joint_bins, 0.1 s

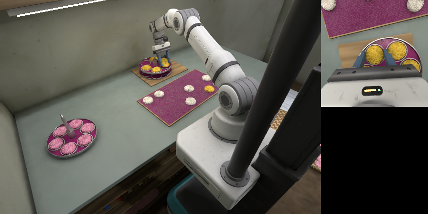R joints 13 64 51 -4 89 -8, 679 -155 885, -41 3 -91, 6 100 0, 52. Torso joints 500. Base. Camera -183 499 1469, 61 -42 -67, -60 -80 -4

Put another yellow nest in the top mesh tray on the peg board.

128 128 128 128 127 128 156 128 128 128 128
